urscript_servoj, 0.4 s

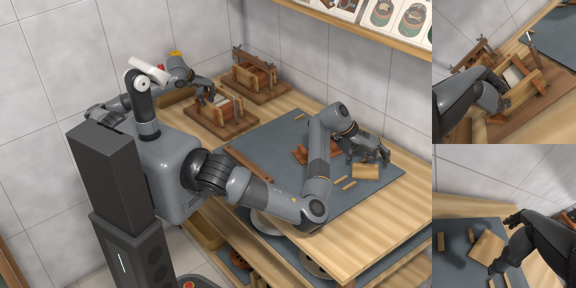R joints 26 51 -16 102 18 -105 81, 592 -434 74, 3 -3 -100, 44 -90 3, 96, tips 17 -11 122, 29 105 124, 6 105 124, -13 40 66. L joints 24 65 -16 121 60 -75 25, 570 263 103, -1 1 -100, -95 32 1, 6, tips 16 -33 123, 24 -57 124, 6 -56 124, -14 -43 57. Torso joints 541. Base. Camera -652 -950 1163, 57 56 -60, 63 -77 -12
servoj([0.4612, 0.8889, -0.2843, 1.7770, 0.3145, -1.8373, 1.4091]) # right
rq_move(0) # right
set_thumb([0.017, -0.011, 0.122]) # right
set_index([0.029, 0.105, 0.124]) # right
set_middle([0.006, 0.105, 0.124]) # right
set_ring([-0.013, 0.040, 0.066]) # right
servoj([0.4212, 1.1341, -0.2806, 2.1158, 1.0409, -1.3125, 0.4408]) # left
rq_move(238) # left
set_thumb([0.016, -0.033, 0.123]) # left
set_index([0.024, -0.057, 0.124]) # left
set_middle([0.006, -0.056, 0.124]) # left
set_ring([-0.014, -0.043, 0.057]) # left
set_torso([0.541])
set_base([0.000, 0.000, 0.0000])

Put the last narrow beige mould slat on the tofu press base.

servoj([0.4666, 0.8784, -0.3029, 1.7583, 0.3049, -1.8377, 1.4176]) # right
set_ring([-0.013, 0.040, 0.067]) # right
servoj([0.4218, 1.1332, -0.2823, 2.1143, 1.0403, -1.3124, 0.4405]) # left
rq_move(255) # left
set_thumb([0.017, -0.052, 0.117]) # left
set_index([0.023, -0.049, 0.121]) # left
set_middle([0.006, -0.044, 0.118]) # left
set_ring([-0.013, -0.043, 0.057]) # left
set_base([0.000, 0.000, -0.0001])
